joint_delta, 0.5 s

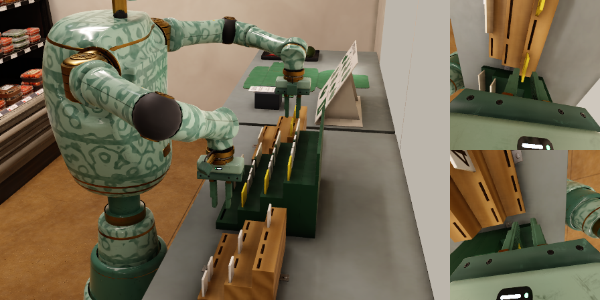R joints 95 45 -116 125 -128 81 -31, 347 -184 117, 0 0 -100, -100 0 0, 24. L joints 87 58 -91 96 -126 101 -83, 477 342 181, 1 0 -100, 100 0 1, 24. Torso joints 414. Base. Camera 610 -1361 778, -19 90 -39, 98 20 -1

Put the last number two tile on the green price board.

R543699445478524471286500
